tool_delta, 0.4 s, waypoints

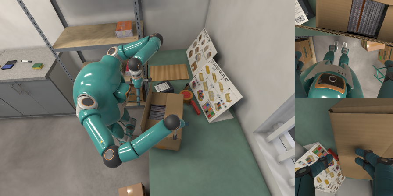R 116 800 436, 23 87 43, -97 17 18, 50, tips 0 -34 145, 12 33 147, -12 33 147. L -108 726 628, 1 100 -1, -5 -1 -100, 126, tips 0 96 132, 12 -95 133, -12 -95 133. Base. Camera 1015, -7 78 63, 100 9 0

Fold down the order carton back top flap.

R503498503500500500499t500499500i500498500m500500500 L572511530500505500500t500500500i500500500m500500500 B500500500
